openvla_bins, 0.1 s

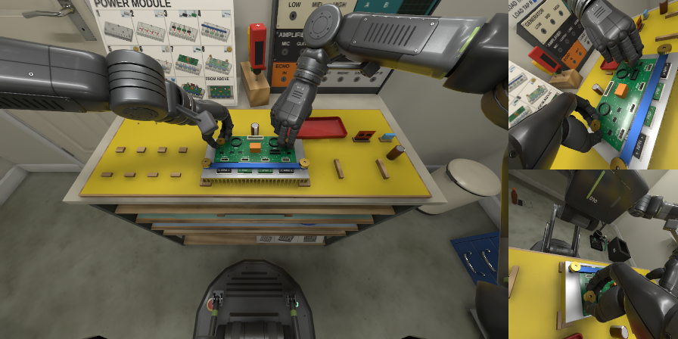R 95 -76 443, 1 54 84, -55 71 -44, 16, tips 14 30 125, 24 61 125, 6 62 125, -10 40 61, -21 40 55. L -91 -75 444, 0 53 85, -55 71 -45, 17, tips 16 -32 124, 23 -65 125, 6 -63 125, -10 -40 63, -21 -40 56. Base. Head 0 45. Camera 410, 0 -54 -84

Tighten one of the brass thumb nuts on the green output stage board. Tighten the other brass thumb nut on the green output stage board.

128 128 128 129 142 151 4 128 128 128 128 128 128 128 128 128 128 128 127 128 128 127 128 128 128 129 142 150 5 128 128 128 128 128 128 128 128 128 128 128 128 128 128 127 128 128 128 128 128
